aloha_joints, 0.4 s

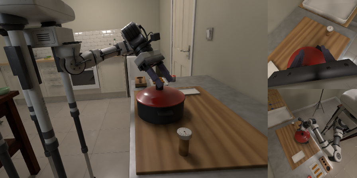R joints -38 97 72 129 104 74 -53, 658 -260 182, 47 -43 -77, -68 -73 -1, 58. Torso joints 630. Camera 546 -765 345, 0 94 -34, 100 -3 -7
[-0.659, 1.690, 1.256, 2.252, 1.824, 1.298, -0.919, 0.53, 0.630]

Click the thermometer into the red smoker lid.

[-0.372, 1.702, 1.401, 2.090, 1.964, 1.285, -1.052, 0.59, 0.630]
